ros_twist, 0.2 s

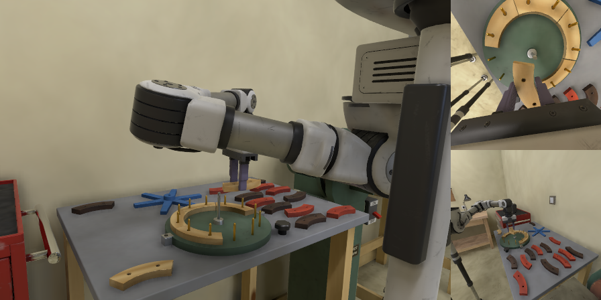R 610 4 137, 1 0 -100, 99 -14 1, 37. Base. Camera -7 499 351, 80 -58 -15, -59 -81 3

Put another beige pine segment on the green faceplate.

twist: {linear: {x: -0.189, y: 0.130, z: -0.064}, angular: {x: -0.02, y: 0.00, z: 0.02}}
gripper: {position: 0.000}
cmd_vel: {linear: {x: 0.000, y: 0.000}, angular: {z: 0.00}}
